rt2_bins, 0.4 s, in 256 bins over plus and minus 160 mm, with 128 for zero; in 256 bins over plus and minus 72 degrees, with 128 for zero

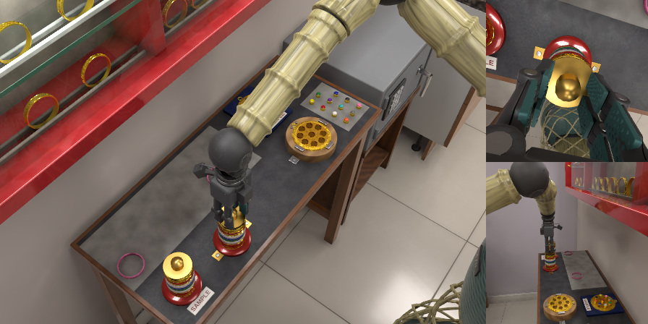R 719 9 135, 0 0 -100, -34 -94 0, 40. Base. Camera 479 608 1193, 20 -56 -80, -94 -34 0

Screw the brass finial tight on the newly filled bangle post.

0 128 128 128 128 128 136 164 128 128 128
